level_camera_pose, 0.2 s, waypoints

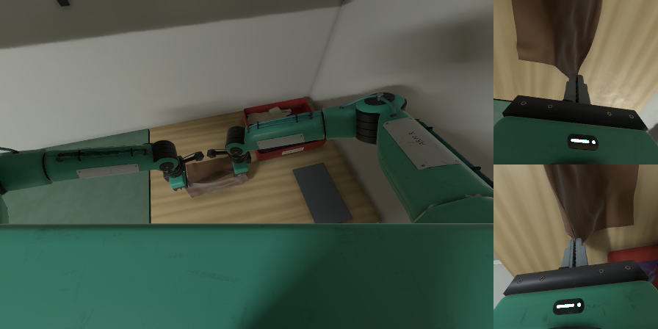R -31 694 364, -1 100 0, -23 0 97, 3. L -233 694 310, 5 100 1, 25 0 -97, 2. Base. Head 0 60. Camera 816, 0 87 50, 100 0 0
R492674341499600500477500597003 L442674328505600501525500403002 B500500500 E500500

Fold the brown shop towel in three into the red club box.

R492665345500600500477500597002 L441666332505600501525500403001
